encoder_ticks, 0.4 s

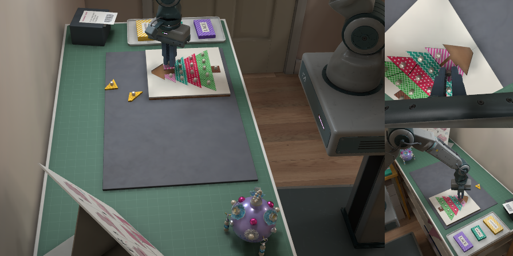R joints 24 38 12 102 -12 41 -66, 557 -134 56, -1 0 -100, 87 -49 -1, 9. Torso joints 546. Camera 600 1119 924, -7 -74 -67, -100 7 3
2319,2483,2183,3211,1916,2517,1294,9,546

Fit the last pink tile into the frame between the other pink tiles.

2315,2496,2179,3217,1912,2492,1299,6,546
